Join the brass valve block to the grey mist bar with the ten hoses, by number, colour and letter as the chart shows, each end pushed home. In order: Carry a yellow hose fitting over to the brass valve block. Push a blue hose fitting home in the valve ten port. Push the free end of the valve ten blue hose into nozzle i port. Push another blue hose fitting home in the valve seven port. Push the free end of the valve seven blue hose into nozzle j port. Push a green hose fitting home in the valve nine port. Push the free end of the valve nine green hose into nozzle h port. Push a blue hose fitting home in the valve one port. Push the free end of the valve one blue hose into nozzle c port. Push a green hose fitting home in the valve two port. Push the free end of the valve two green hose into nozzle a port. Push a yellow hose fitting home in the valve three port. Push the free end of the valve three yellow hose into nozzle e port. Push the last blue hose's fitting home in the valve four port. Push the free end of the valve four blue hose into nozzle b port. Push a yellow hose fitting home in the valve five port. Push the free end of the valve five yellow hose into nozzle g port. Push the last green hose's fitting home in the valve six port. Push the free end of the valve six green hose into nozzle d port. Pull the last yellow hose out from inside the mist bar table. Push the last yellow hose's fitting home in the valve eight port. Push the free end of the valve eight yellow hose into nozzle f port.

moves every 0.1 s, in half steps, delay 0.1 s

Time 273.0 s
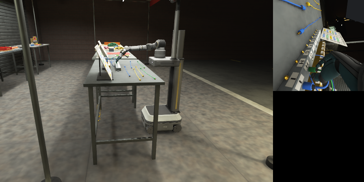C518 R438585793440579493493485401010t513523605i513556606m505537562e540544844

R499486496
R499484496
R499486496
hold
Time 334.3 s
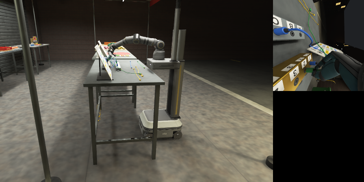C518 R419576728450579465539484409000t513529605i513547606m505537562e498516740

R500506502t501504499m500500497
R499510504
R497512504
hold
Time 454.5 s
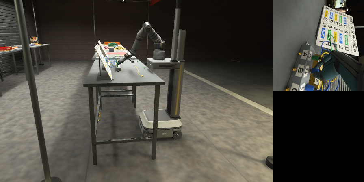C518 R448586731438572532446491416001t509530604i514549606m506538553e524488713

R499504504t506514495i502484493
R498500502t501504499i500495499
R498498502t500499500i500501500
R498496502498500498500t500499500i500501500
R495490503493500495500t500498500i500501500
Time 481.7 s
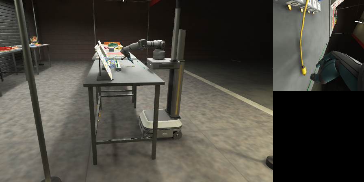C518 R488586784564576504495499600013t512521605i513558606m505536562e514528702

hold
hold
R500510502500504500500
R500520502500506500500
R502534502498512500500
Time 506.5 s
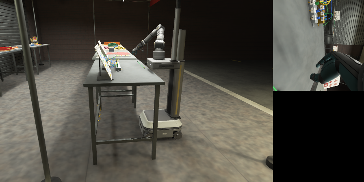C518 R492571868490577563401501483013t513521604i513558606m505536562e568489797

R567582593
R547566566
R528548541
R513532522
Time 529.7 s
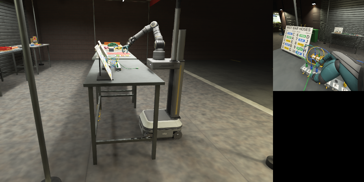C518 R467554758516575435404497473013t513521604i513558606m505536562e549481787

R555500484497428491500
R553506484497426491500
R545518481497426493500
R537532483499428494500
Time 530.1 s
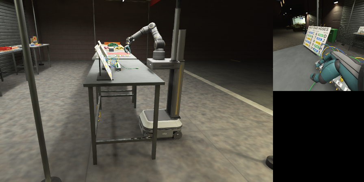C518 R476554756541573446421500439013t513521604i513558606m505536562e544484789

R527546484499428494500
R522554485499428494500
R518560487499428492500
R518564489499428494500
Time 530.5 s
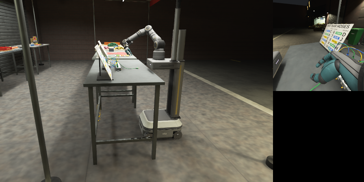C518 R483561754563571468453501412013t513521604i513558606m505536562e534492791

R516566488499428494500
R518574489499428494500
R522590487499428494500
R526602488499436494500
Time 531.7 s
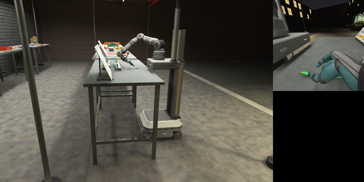C518 R490590752574566513516501401013t513521604i513558606m505536562e511515785

hold
R512506500500496498500
R524512502500490498500
R540522502499484496500
R546526501499480496500
R542530500499482496500
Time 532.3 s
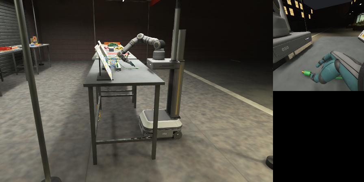C518 R493591752574566515520501402013t513521604i513558606m505536562e511515785

R534530501500486498500
R522528501
R514524502
hold
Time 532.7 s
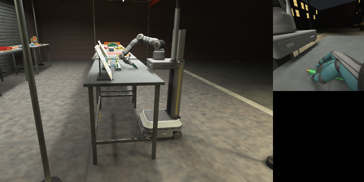C518 R499596753573565521528500404013t513521604i513558606m505536562e511516785

hold
hold
R500504502t499503500i499496500
R502506502t499505500i500494500
Ri500494500
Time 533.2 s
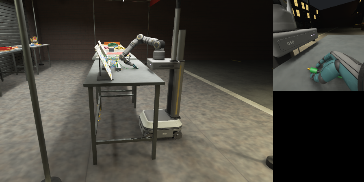C518 R500597753573564522528500404013t513521605i513557606m505536562e511517785

Rt499505500i500492499
Rt499505500i500491499
Rt499505500i500491499
R500502502t499505499i500492499
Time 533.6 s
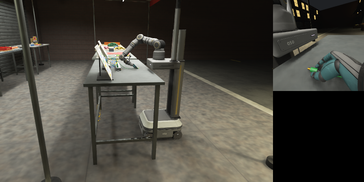C518 R500597753573564521528500404006t514526605i513553606m505536562e511517785

R500498502t499503499i500494498
R499488504t499509497i501488496m500500499
R499474504t501515495i503483493m500500497
R500462502i503485494
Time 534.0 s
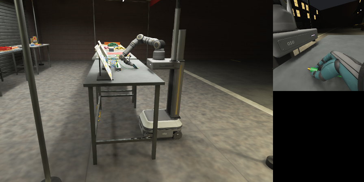C518 R500597753573564522528500404003t513527605i513550606m505536562e511517786

R500458500t501510497i501491497m500500497
R500468500t501509497i500493497m500500497
hold
Rm500500497
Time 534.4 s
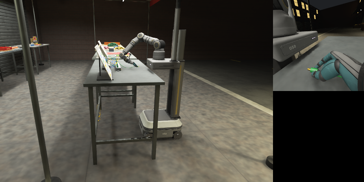C518 R500592753573565522528500404002t513528605i514549606m505536558e512512786

Rt502508498
hold
Rm500501498
hold
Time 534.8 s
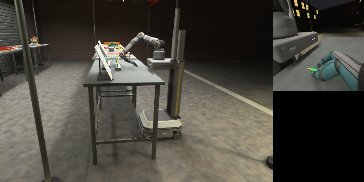C518 R500591753573565522528500404003t513528604i514550605m505536555e513512786

R500498500t501509497i501491497
R498488500t501510497
R494470499500500502500i501490497
R486432500501504508500m500500499
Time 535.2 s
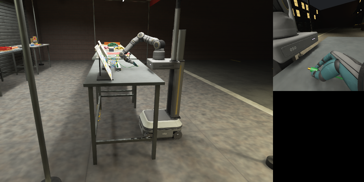C518 R500591753573565522528500404003t514528605i513550605m505537554e513512786

R476394500503508519500
R469376501505514535500e567394500
R465380503507520548500
R459394502508524558500t501512496i502488496
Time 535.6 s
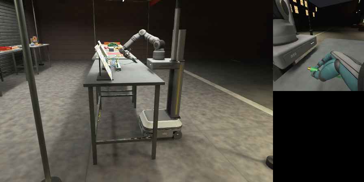C518 R497578753568570520525503403003t514528605i513549606m505537553e518502785

R453410503509526560500t501514495i502486495
R441424501509526562500t501510497i502490497
R433436502509528564500
R425452503509528564500
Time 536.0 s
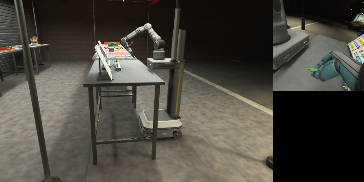C518 R489564753546587516510513401003t514528604i513550606m505537553e531486784

R419466504511528564500
R415482503511528564500t501511497i501489496
R411494503510526566500t501513496i501487495
R411504503508526566500t501515495i502485494
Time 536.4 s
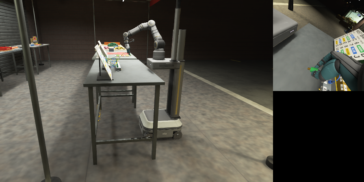C518 R477558753516597516490518402003t514528604i514550606m505537553e540478779

R409510501508526566500t502517494i503483494
R409514501508528566500t502519493i503482493
R409518499510528566500t502521492i504480491
R414528495510528566500t502520492
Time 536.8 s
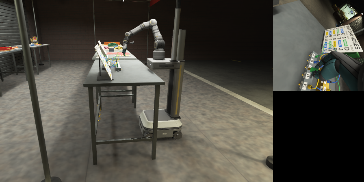C518 R464558753489597519473516405002t514529604i513549606m505537553e544476778

R418540492510528566500
R433570488509526564500
R447594486508524558500
R470602487506516543500
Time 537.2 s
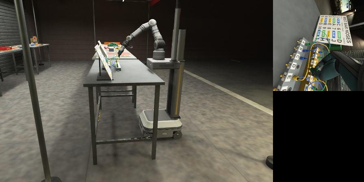C518 R448564753457586529453507412002t514529604i513549606m505537553e541477778

R485592490504510527500
R497570493
R500550498t502517493i503483493
Rt500512496i502487495m500501500
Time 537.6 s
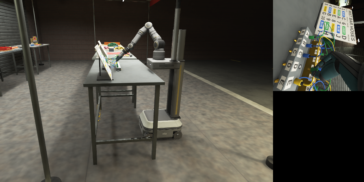C518 R444576752445576534446499416002t514529604i513549606m505537553e532485782

Rt500510497i502489496
R500506500t500510497
hold
hold
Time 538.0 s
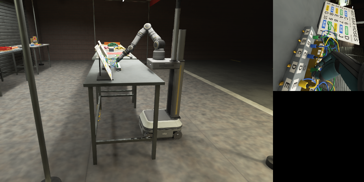C518 R444581751444575535446499416003t513528605i513549606m505538553e530487784

hold
hold
hold
R498506500496500499500
R498512500494500497500
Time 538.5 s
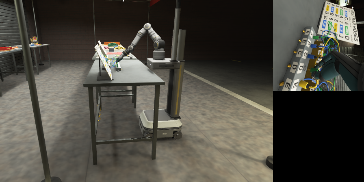C518 R444581751444575535446499416003t513528605i513549606m505538553e530487784

R498516502
R498516500
R500516500498500500500
R500514498
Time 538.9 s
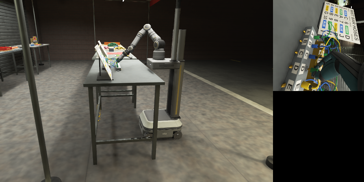C518 R444583752445577533446497416003t513528605i513549605m505538553e529489785

R500510500
hold
Rt501513496i502488496
Rt502515495i503486495
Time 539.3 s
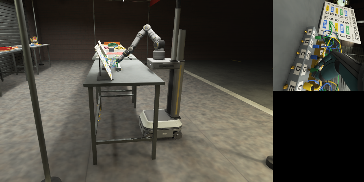C518 R444584751444576533446497416003t512527605i513549605m505538553e528490786

Rt502517494i503484493
Rt502519493i503482492
Rt502520492i502480491
Rt503521492i504479491
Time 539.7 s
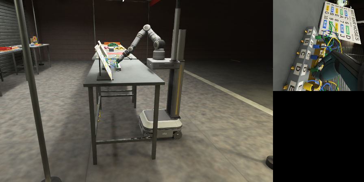C518 R444584751444576533446497416003t512528604i514548605m505538553e528490786

hold
hold
hold
R500506500
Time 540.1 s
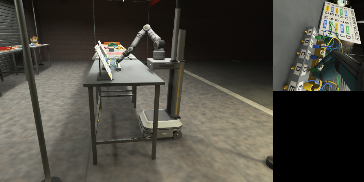C518 R444585751444577533446497416003t512528604i513548606m505538553e528490786

R500510502
R500514502
R500516502
hold
hold
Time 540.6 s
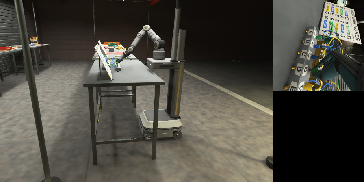C518 R444585751444576533446497416002t511528604i513548606m505538553e528491787

hold
R498504502t504521492
R498500500t503516495i503485494m500500502
R498498500t503506498i501496498m500499506
R498498500498500500500t502498500i500504500
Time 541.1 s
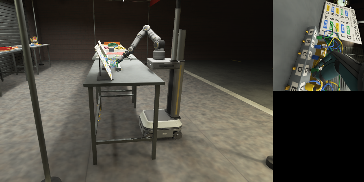C518 R444586751444576532446497416003t511528604i513548606m505538553e528491787

R498494500492500501500t501498500i499505500m500499507
R500488502484500502500t501498500i499505500
R499482504479500503500m500499503
R499478506479498503500i499504500m500500502
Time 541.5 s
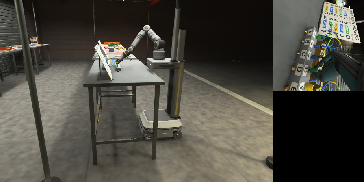C518 R444585751444577530446494416006t512525605i513551605m505537561e529492788

R497482506485500504500m500500501
Ri499500500
R498496502496500501500i500499500
hold
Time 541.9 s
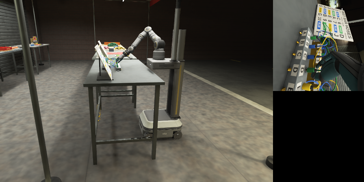C518 R444582752443579523446486417008t513525604i513555605m505537563e533496794

R500500500i500499500
hold
Rt500503500i500497500
R500498500t500505500i501495500
R500496500i501495500
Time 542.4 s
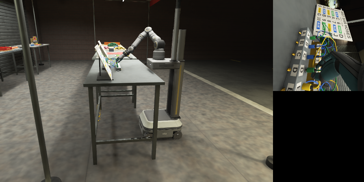C518 R444582752443579522447485417007t513525604i513553605m505537563e533496795

Rt500501500i500498500
Rt500505499i500496499m500500498
Ri500495499m500500497
hold
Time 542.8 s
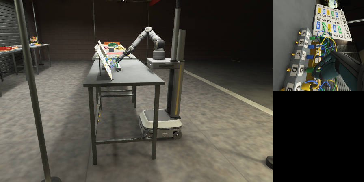C518 R444582752443579522447485417001t513529605i513549605m505537562e534496795

R500502500t501504499m500500497
R500506500i501496499
R502510502m500500498
R502512502
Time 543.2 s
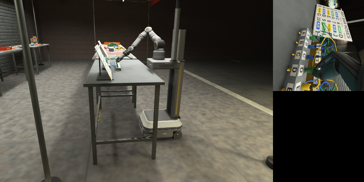C518 R444582752443579522447485417000t512530604i513547605m505537559e534496795

R502512502
hold
hold
hold
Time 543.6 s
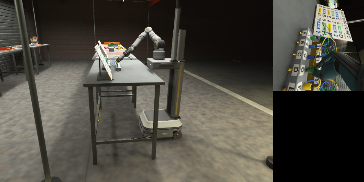C518 R444583752443579522447485417000t511531604i514547606m505537558e534496795

R498510502t502505499i501494498
R496512501t502506498i501493497m500500499
R496514501m500500498
R498516502
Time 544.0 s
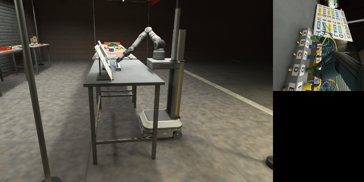C518 R444583752442579522447485417000t510532604i513548605m505537557e534497795

R499520504t503506499i501492498
R499522504m500500501
R499524504t504505499
R499526506
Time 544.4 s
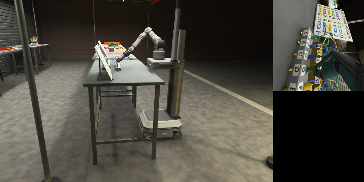C518 R444583752442578522447484417000t509534603i513550606m505537556e533498796

hold
hold
R497516504m500500499
R498508502t505502500i502490497
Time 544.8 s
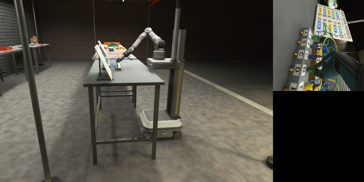C518 R444584752442578522447484417000t506534603i513552607m505537557e533498796

Rt508502501
Rt508502501i502491498
R496504499t507503500i501492498
Rt507503500m500500501
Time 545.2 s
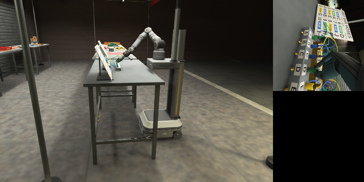C518 R444584752443579522447485417000t506532603i514550606m505537556e533498795

hold
Rt506502500i500493498m500500502
Ri500494498
R498502500t506499501i500497499m500500502
R500500500t506495501i500502499m500499503
R500498500t507492501i500505499m500500504
Rt506493500i500505499m500500503
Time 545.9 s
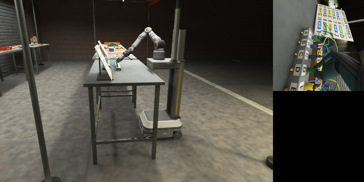C518 R444584752443579523447485417000t507531604i513550606m505537559e533497795

R498498500t504495500i500504500
R498496500t501498500
R498492498
R498488498t499500500
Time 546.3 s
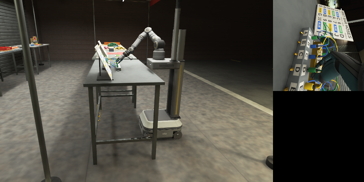C518 R444584752443579522447485417010t513523604i513555605m505536562e533497795

R498488498
hold
hold
hold
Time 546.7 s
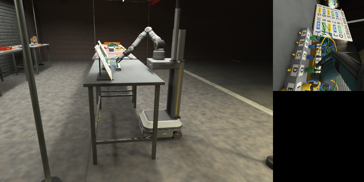C518 R444582752443579522446485417011t513523604i513556606m505536562e534496795

hold
Rt500505500i500495500
hold
Rt500505500i500494500
Rt500505500i500495500
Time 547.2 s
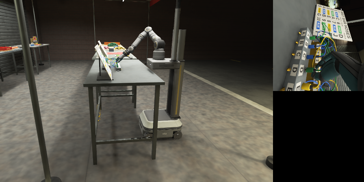C518 R444582752443579522447485417005t513527605i513552606m505536562e534496794

Rt500501499i500497499
Rt500504499i501495498m500500499
R498500498t500504499i501495499m500500497
hold
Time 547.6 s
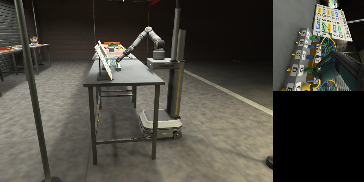C518 R444582752443579522447485417000t513529604i513548605m505536562e534496794

Rm500500497
hold
Rt500504499i500496499m500500498
hold
R500502502
R500504502
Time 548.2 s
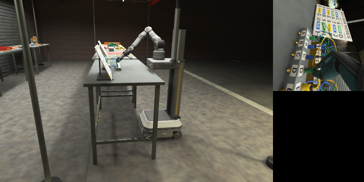C518 R444582752443579522447485417000t512530604i514546606m505537557e533496794

R500508502
R502512502t501503500i501497499m500500501
R502512502i500498499
Rt502502500m500500502
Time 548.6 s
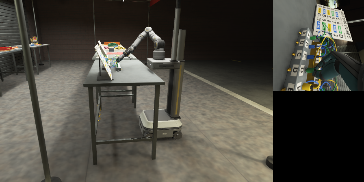C518 R444582752443579522447485417000t511530604i513547606m505537557e533496795

hold
R498508502
Rm500500501
hold
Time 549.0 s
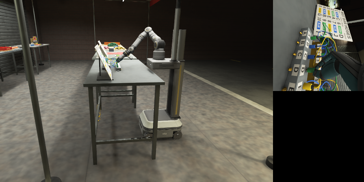C518 R444583752442579522447485417000t510531604i513548606m505537559e533496795

Rm500500501
hold
R500510500
R500512502
R500516502
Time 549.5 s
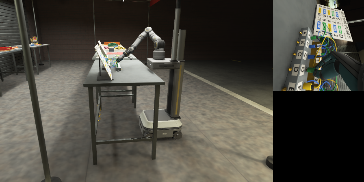C518 R444583752442579522447485417000t510531604i513548606m505537560e533496795

R500518502t503500500
R500522502
R500524502
R499524504t504503500i501493499
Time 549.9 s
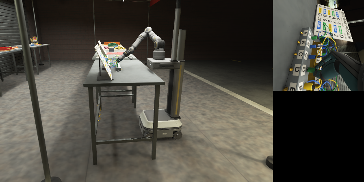C518 R444584752442578522447485417000t509532604i513549606m505537560e533497795

R499520504t504506498i502490497m500500498
R499518504m500500497
R498514502t504505499
R498504502t505503500i502490497m500500498
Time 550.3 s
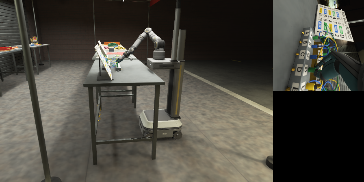C518 R444585752442578522447484417000t508533603i513551607m505537558e533498796

R498498500
Rm500500499
R498500500t505502500i501491498
Rt504502500i501492498
